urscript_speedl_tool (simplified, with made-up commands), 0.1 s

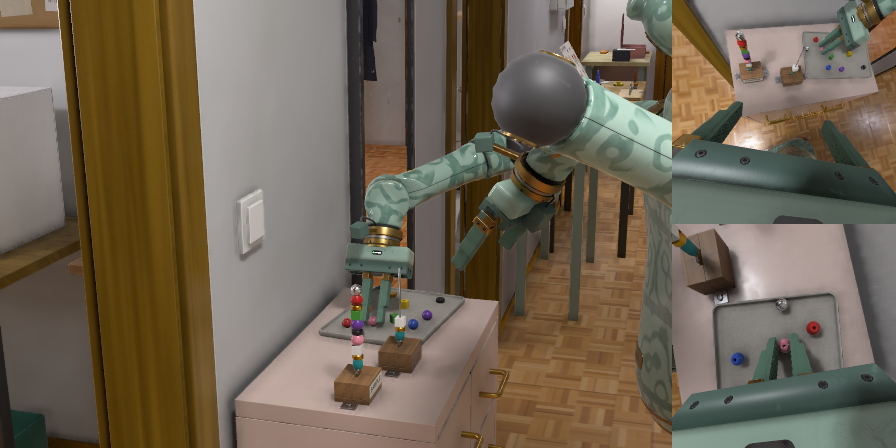R 50 594 1583, -15 88 -45, -95 0 32, 17. L 199 394 1303, -43 83 37, 66 0 75, 110. Camera 617, -1 26 97, 100 2 0

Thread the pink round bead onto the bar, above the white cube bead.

right: speedl(in_tool([0.041, 0.003, -0.081, 0.00, 0.00, 0.00]), a=5)
right: rq_move(226)
left: speedl(in_tool([0.000, 0.000, 0.000, 0.00, 0.00, 0.00]), a=5)
left: rq_move(0)
